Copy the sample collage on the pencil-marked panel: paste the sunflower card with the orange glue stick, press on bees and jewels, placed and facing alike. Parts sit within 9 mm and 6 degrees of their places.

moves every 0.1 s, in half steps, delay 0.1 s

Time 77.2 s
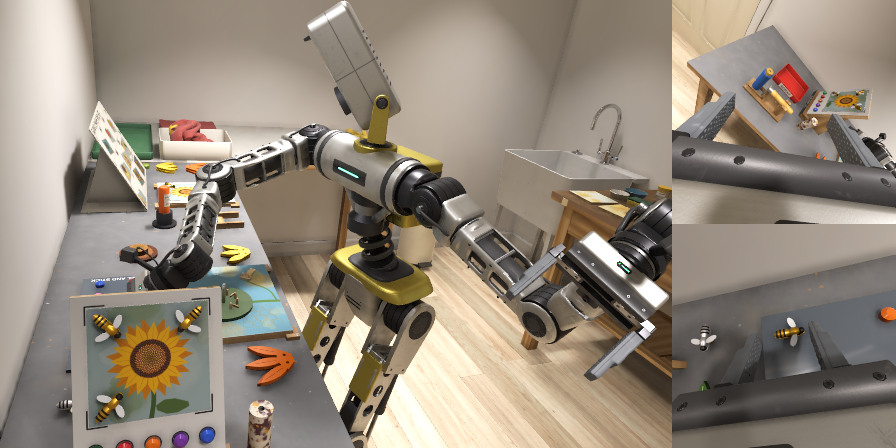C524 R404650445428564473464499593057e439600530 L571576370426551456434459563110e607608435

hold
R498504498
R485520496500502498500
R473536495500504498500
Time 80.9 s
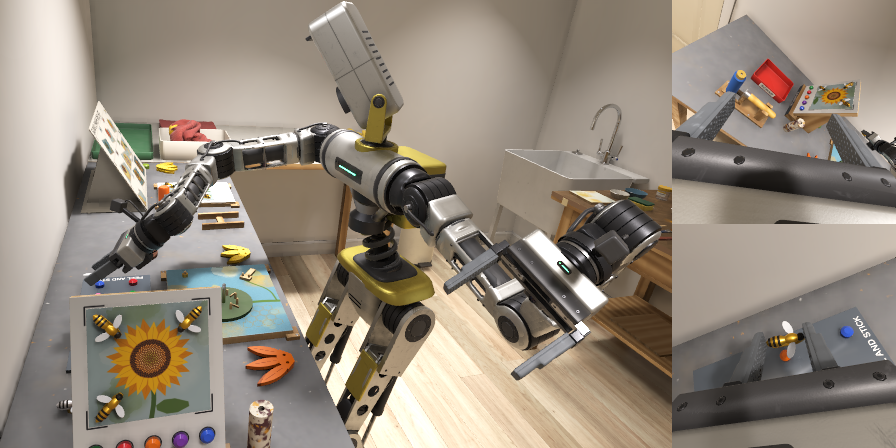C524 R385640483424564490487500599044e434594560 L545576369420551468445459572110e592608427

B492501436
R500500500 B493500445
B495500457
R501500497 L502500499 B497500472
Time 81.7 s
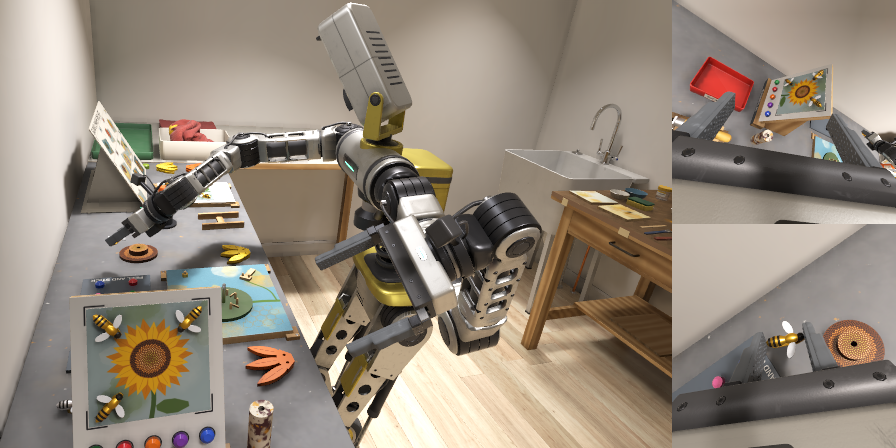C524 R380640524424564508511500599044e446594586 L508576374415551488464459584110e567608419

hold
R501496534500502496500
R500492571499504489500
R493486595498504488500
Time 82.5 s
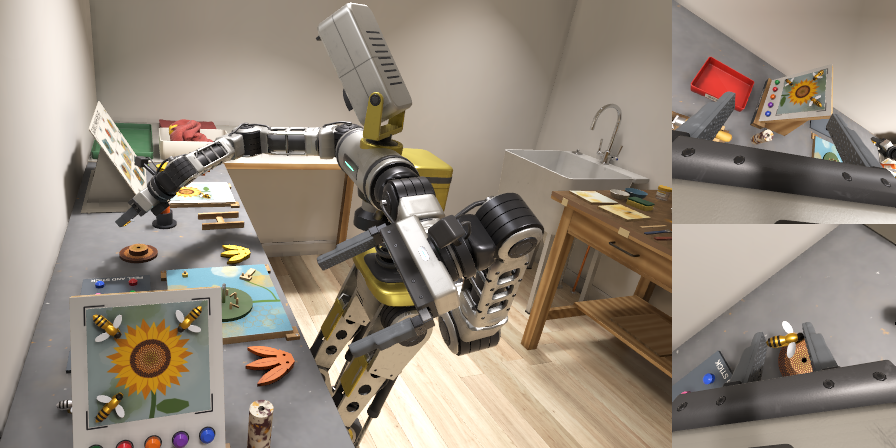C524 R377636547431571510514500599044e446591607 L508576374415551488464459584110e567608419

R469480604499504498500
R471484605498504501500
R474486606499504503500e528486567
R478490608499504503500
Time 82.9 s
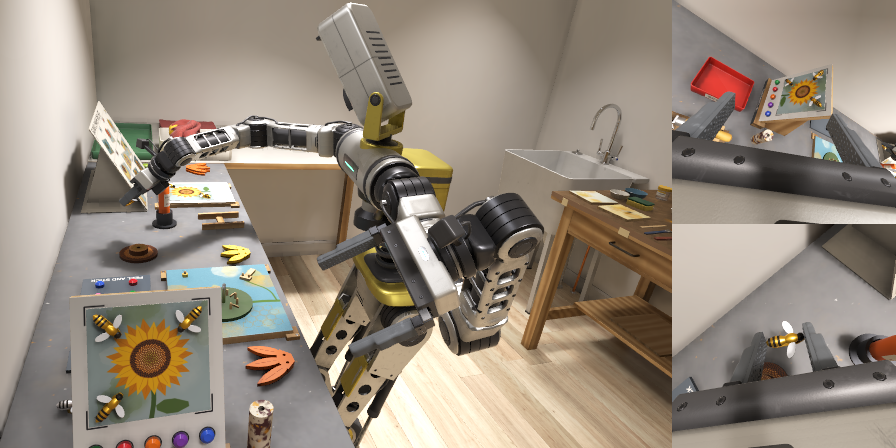C524 R371632570432573511517501599044e450588622 L508576374415551488464459584110e567608419

R483492610500506504500
R489498612500506504500
R495504610499506507500
R502510611499508507500
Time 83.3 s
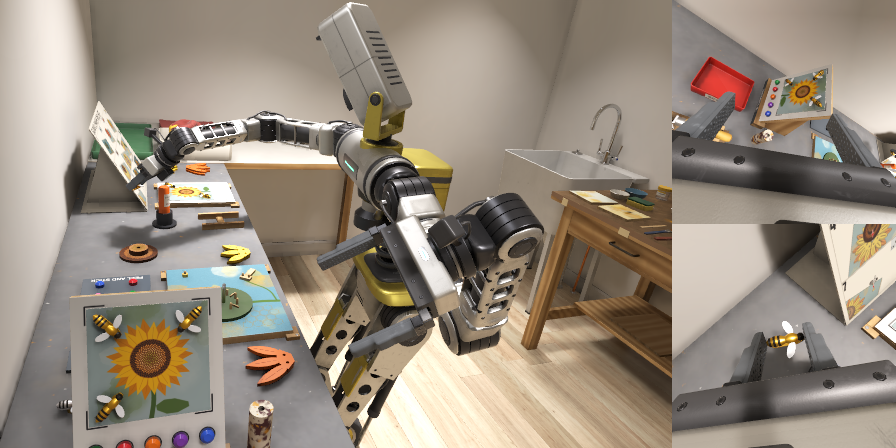C524 R367630594431571513520502598044e458587636 L508576374415551488464459584110e567608419

R509516612501510506500
R516520610503512505500
R521524607503514505500
R526532605503516505500
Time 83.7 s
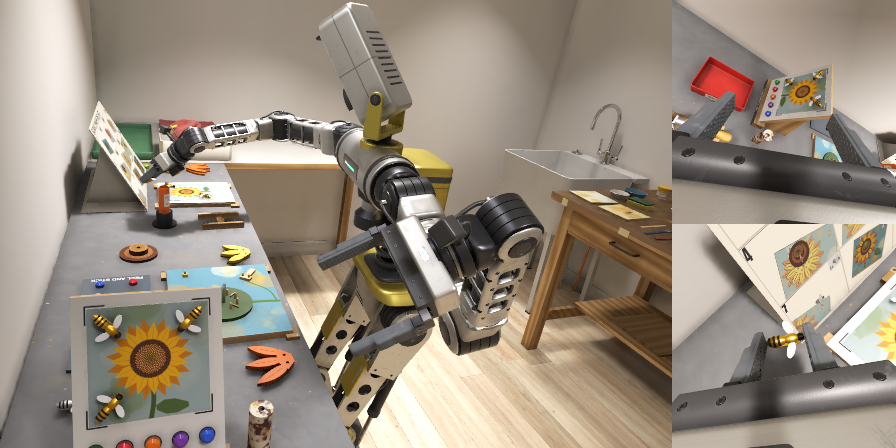C524 R369633618428567518527502596044e468588647 L508576374415551488464459584110e567608419

R530540600505518504500
R529552585504518503500
R525562566503516501500
R514562538502510499500
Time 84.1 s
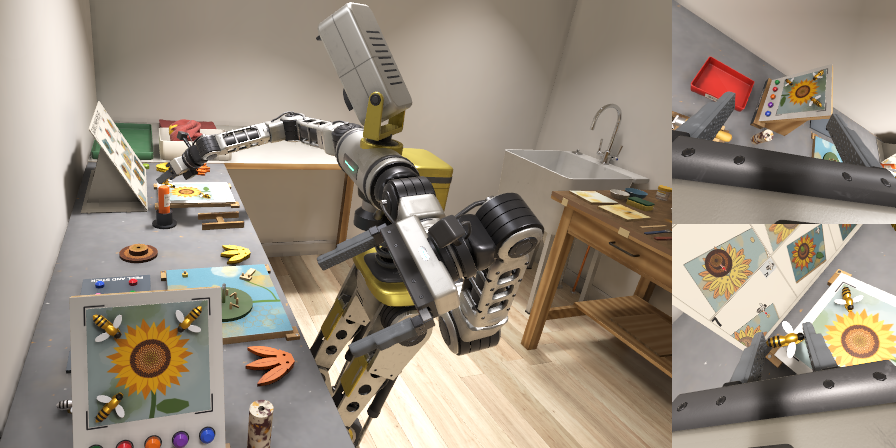C524 R375642639429565529539501592044e476589654 L508576374415551488464459584110e567608419

R506554515
R500544500
R499534498e488506491
R501518497
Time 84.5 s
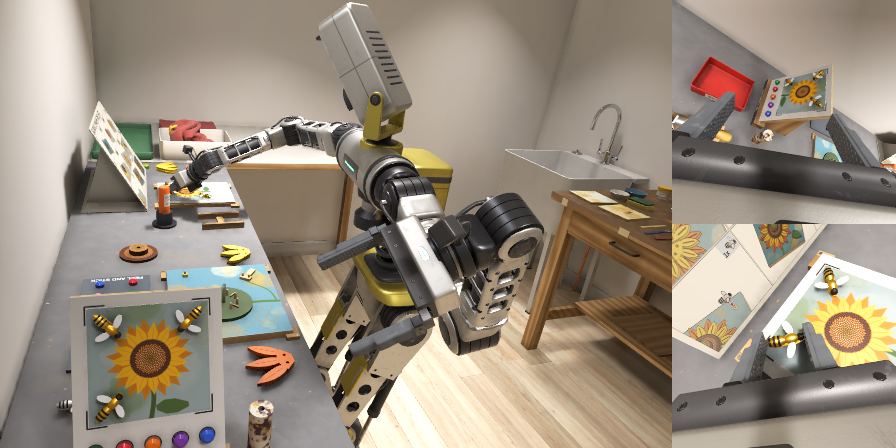C524 R377654644431565533543500590044e476592654 L508576374415551488464459584110e567608419

R500504500501500502510
R500502500500500500509
R500502500
hold
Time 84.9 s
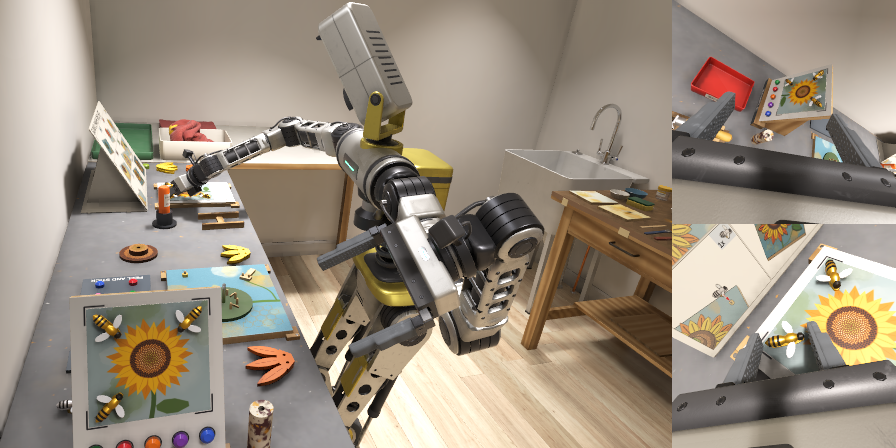C524 R377656644431564533543500590053e475592653 L508576374415551488464459584110e567608419

R500498500
R500482500
R500466500
R499472503
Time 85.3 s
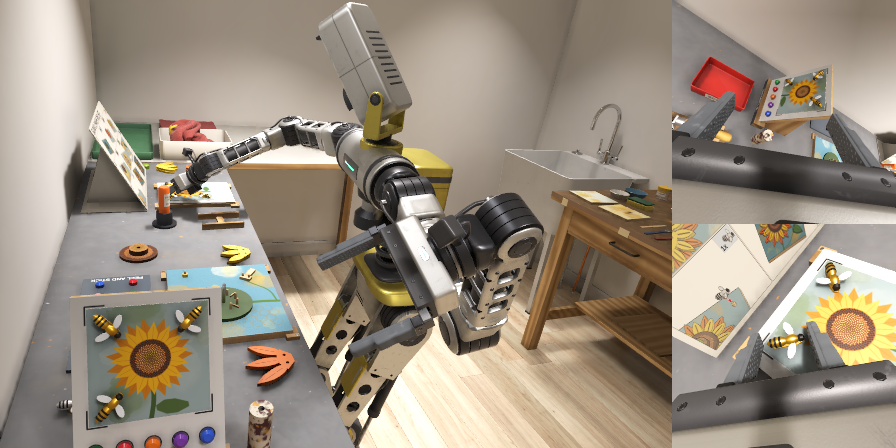C524 R377654644431564533543500590053e475592653 L508576374415551488464459584110e567608419

R498488501
R498498501
hold
R500498500500500500460
R500500500500500500460
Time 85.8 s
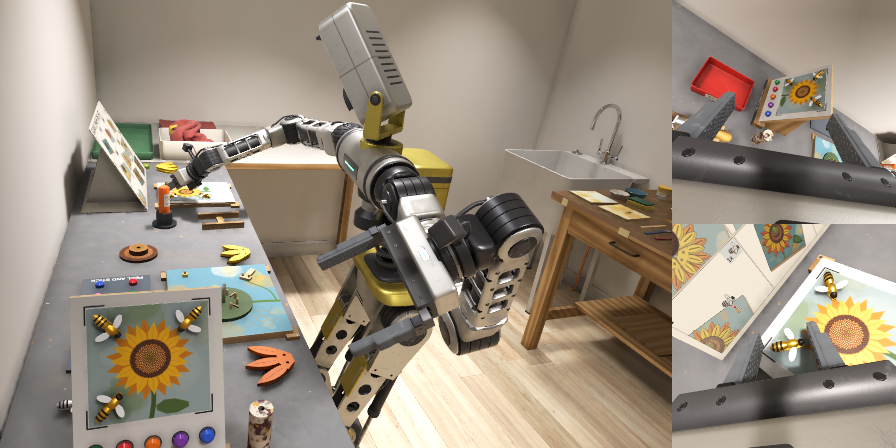C524 R376651644431564533543500590053e476590654 L508576374415551488464459584110e567608419

R500500500500500500461
hold
R499502498
R500514500
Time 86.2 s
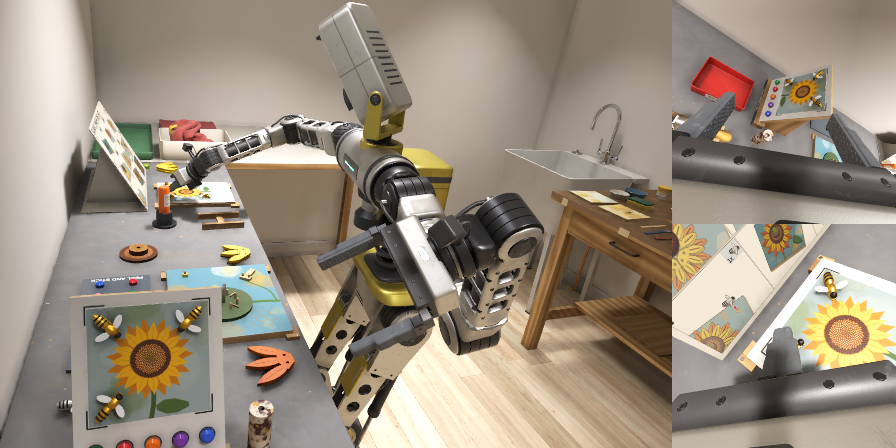C524 R376651644431564533543500590000e476590654 L508576374415551488464459584110e567608419

R500526500
R500520500
hold
hold
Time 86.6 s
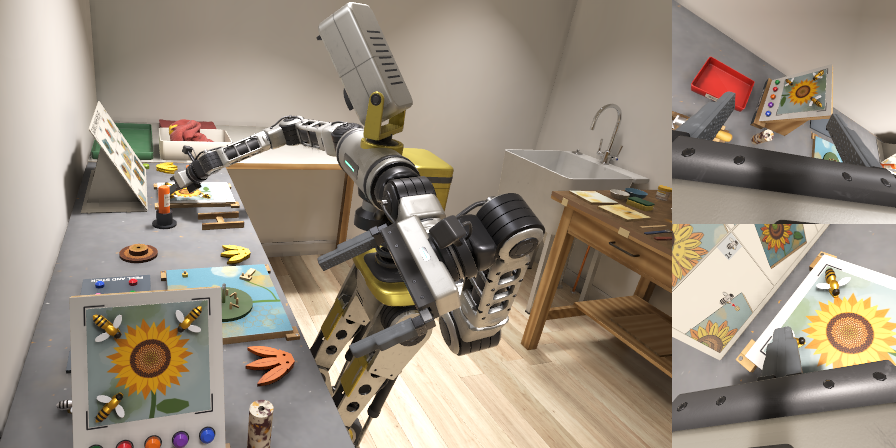C524 R376653644430564533543501590000e475591653 L508576374415551488464459584110e567608419

hold
E502500
E517507
E541517
E560526
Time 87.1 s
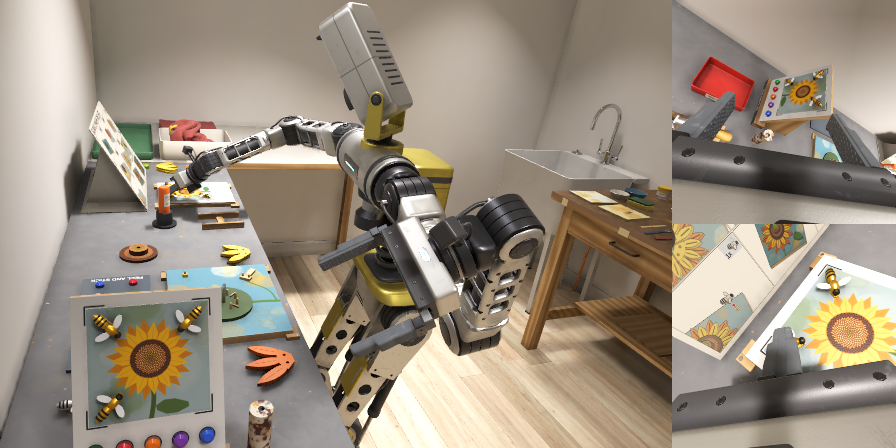C524 R376653644430563533543501590000e476591653 L508576374415551488464459584110e567608419

E561526
R503514501 E542518
hold
hold
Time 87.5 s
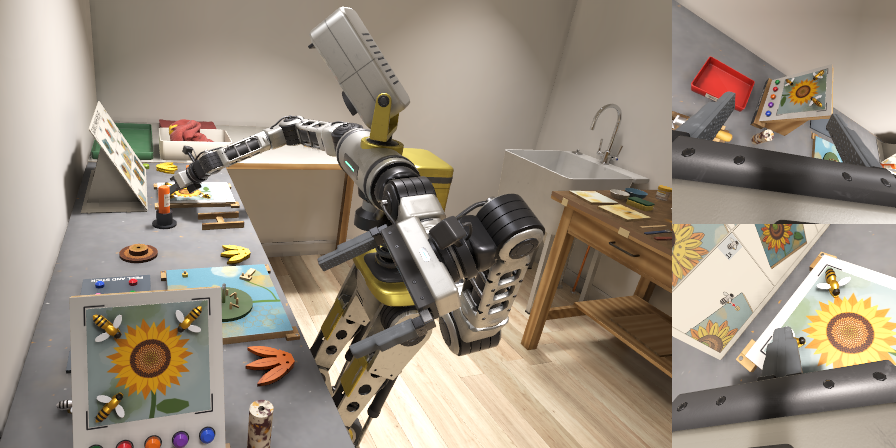C524 R376653644430563533543501590000e476591653 L508576374415551488464459584110e567608419

hold
hold
hold
hold
R502482501
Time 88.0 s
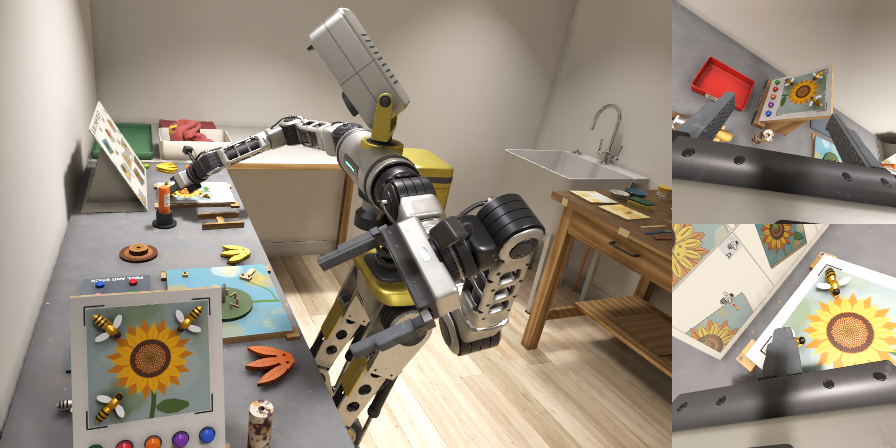C524 R376653644430563533543501590000e476591653 L508576374415551488464459584110e567608419

R506450499501498496540
R520430481504490499540
R546438459506480501531
R560460439508472500500
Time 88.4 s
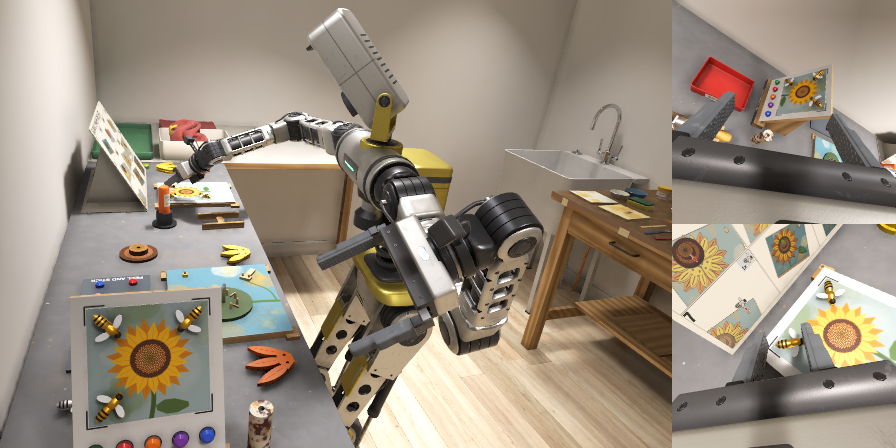C524 R380643641429564530538498593046e479588656 L508576374415551488464459584110e567608419

R564480423508468500500
R562492412508468500500
R554496405508468498500
R544498399508470498500
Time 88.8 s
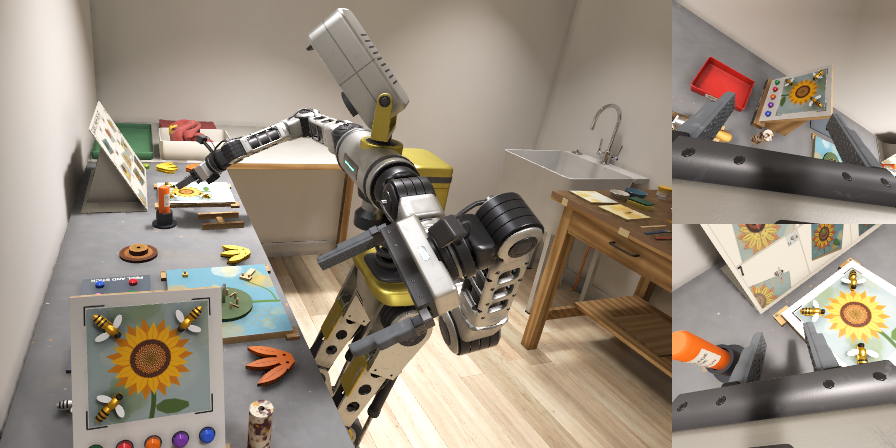C524 R393638624424562517516492598046e487586661 L508576374415551488464459584110e567608419

R535500395508472498500
R528502393506474499500
R522502390504474499500e455510474
R517504389504476499500e444510464
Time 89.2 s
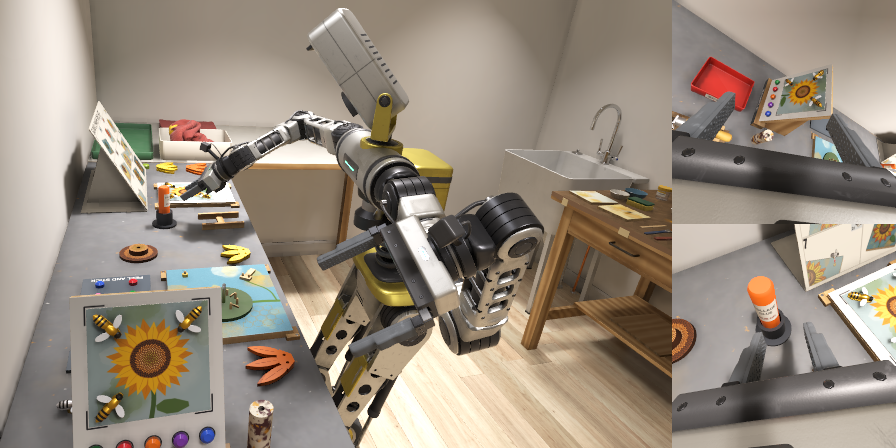C524 R400638601422562504495487599046e483587659 L508576374415551488464459584110e567608419

R511502391504478499500
R510504391503480497500
R505502390501480498500
R503504390500482498500
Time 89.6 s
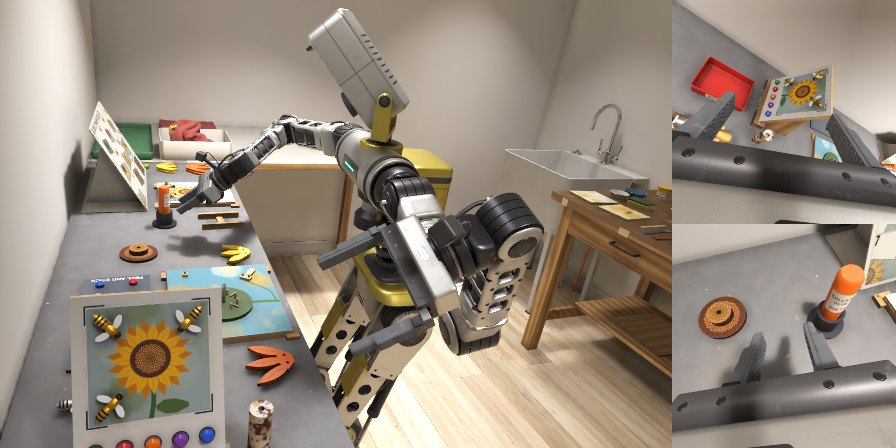C524 R403639577423563493479484596046e470590650 L508576374415551488464459584110e567608419

R504504392500484498500
R504506392500486498500
R503506390500488498500
R503506390497490497500
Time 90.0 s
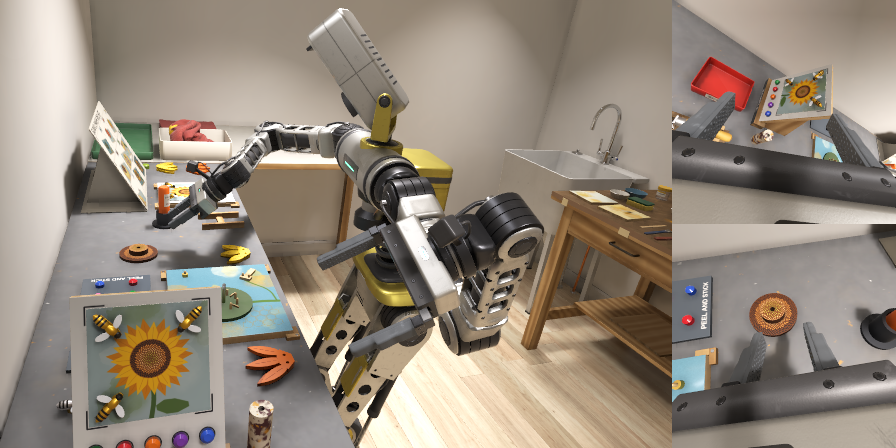C524 R403640554425564485468485593046e458594635 L508576374415551488464459584110e567608419

R504506392495492497500e461510411
R504506392495494497500e467508411
R506508392493496497500e474512407
R506512394493498497500
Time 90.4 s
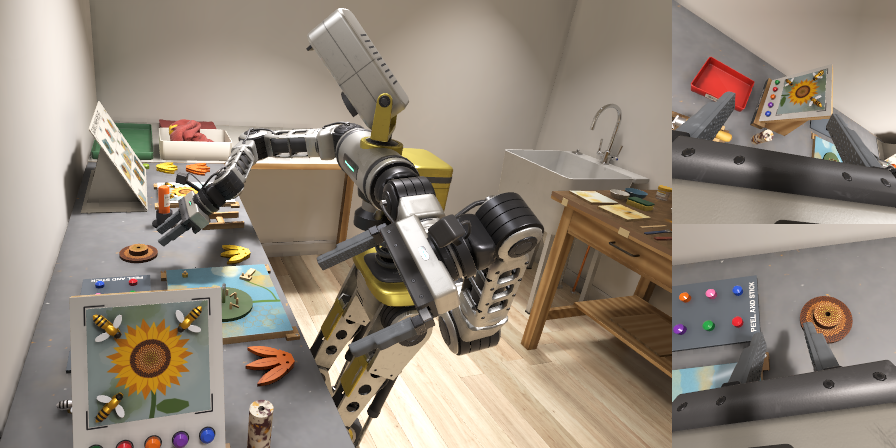C524 R404641530428566479463488592046e449597616 L508576374415551488464459584110e567608419

R506514394491500498500
R506514394489502498500
R505520398489504498500
R499528416489504498500
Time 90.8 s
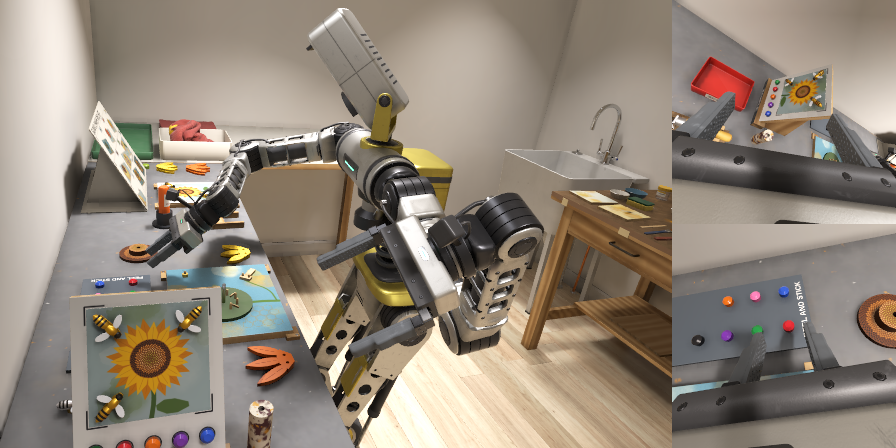C524 R405644507428565475463495593046e447601595 L508576374415551488464459584110e567608419

R496532437490504500500
R495522468
hold
hold
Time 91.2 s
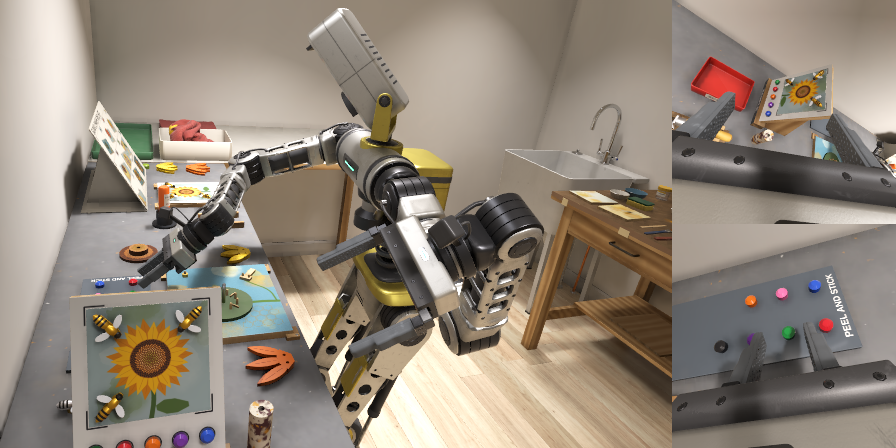C524 R405650496428564474466500594046e449605582 L508576374415551488464459584110e567608419

hold
R485518495500500498490
R469536491
R472542492
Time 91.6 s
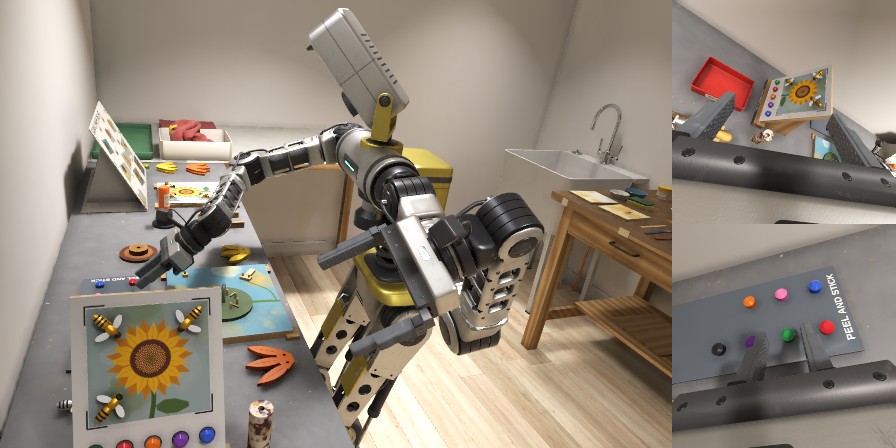C524 R403652495428565474466500594036e449606581 L508576374415551488464459584110e567608419

R483536496
R493520497
hold
R500500500
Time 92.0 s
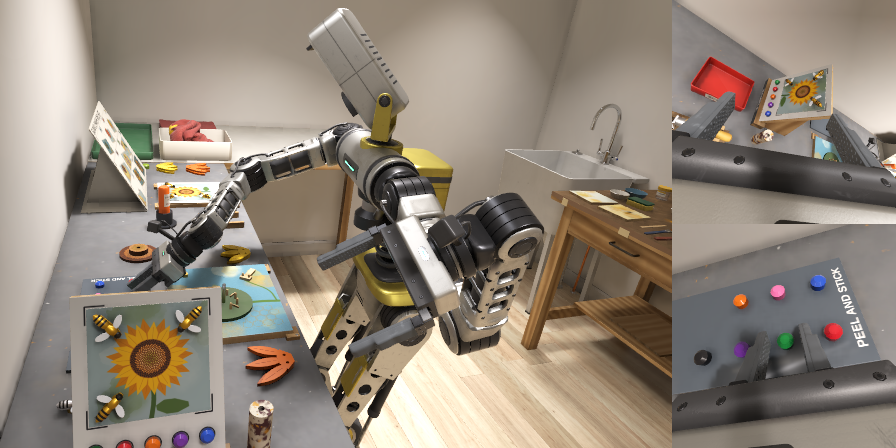C524 R399658494428565474466500594036e451609579 L508576374415551488464459584110e567608419

R500500500500500500464
hold
hold
R500500500
hold
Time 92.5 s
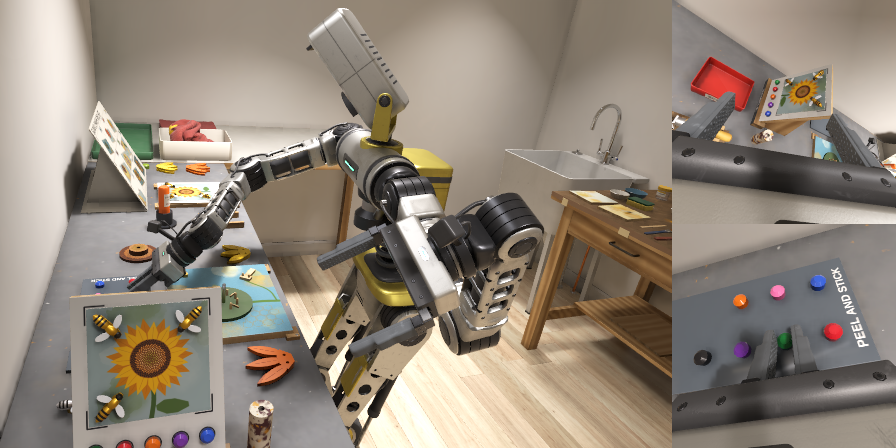C524 R399658494428565474466500594019e451609579 L508576374415551488464459584110e567608419

hold
R500468502
R502436508500500502500
R508428535507504503500
R516442568513506503500
